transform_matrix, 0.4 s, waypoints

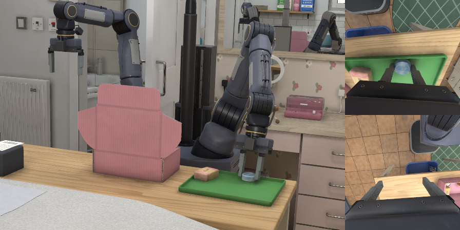R 275 -386 280, 0 0 -100, 0 100 0, 110. L 438 370 25, 25 -4 -97, 17 98 0, 45. Base. Camera 2134 716 567, -92 -33 -21, -34 94 3
right matrix: -1.000 0.000 -0.002 0.275 0.000 1.000 0.000 -0.386 0.002 0.000 -1.000 0.280; gripper: 0.110
left matrix: -0.952 0.174 0.252 0.438 0.169 0.985 -0.044 0.370 -0.256 0.001 -0.967 0.025; gripper: 0.045
base: 0.000 0.000 0.000

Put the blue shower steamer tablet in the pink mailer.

right matrix: -1.000 0.000 -0.001 0.275 0.000 1.000 0.000 -0.386 0.001 0.000 -1.000 0.280
left matrix: -0.907 0.344 0.244 0.439 0.333 0.939 -0.088 0.330 -0.259 0.001 -0.966 0.072; gripper: 0.041
